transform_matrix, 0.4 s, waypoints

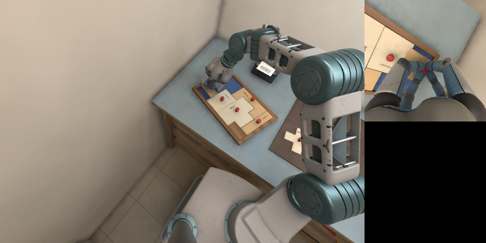R 474 394 81, -6 30 -95, 51 83 23, 11, tips 0 -14 156, 15 0 157, 0 16 156, -16 0 157. Base. Camera -10 199 727, 35 25 -90, 58 -81 0
matrix: -0.859 0.509 -0.058 0.474 0.471 0.829 0.302 0.394 0.202 0.232 -0.952 0.081; gripper: 0.011; thumb: 0.000 -0.014 0.156; index: 0.015 0.000 0.157; middle: 0.000 0.016 0.156; ring: -0.016 0.000 0.157
base: 0.000 0.000 0.000

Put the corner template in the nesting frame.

matrix: -0.884 0.464 -0.067 0.472 0.425 0.853 0.303 0.411 0.198 0.240 -0.950 0.058; gripper: 0.000; thumb: 0.000 0.004 0.146; index: -0.014 0.001 0.137; middle: 0.000 -0.014 0.135; ring: 0.014 0.001 0.136
